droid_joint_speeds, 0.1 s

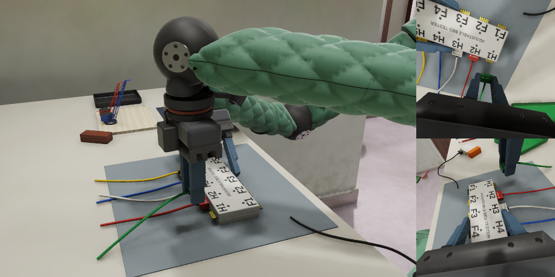R joints 46 28 -24 87 -98 87 -48, 907 -184 28, 15 75 -64, 98 -19 0, 69. L joints 85 3 -77 50 -103 97 -140, 995 -97 63, 0 1 -100, 10 100 1, 23. Torso joints 516. Camera 1218 360 362, -44 -81 -39, -87 49 -2

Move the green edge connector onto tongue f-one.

[0.00, 0.00, 0.00, 0.00, 0.00, 0.00, 0.00, 0.46, 0.06, 0.15, 0.09, 0.38, 0.02, 0.19, 1.82, 1.00, 0.000]
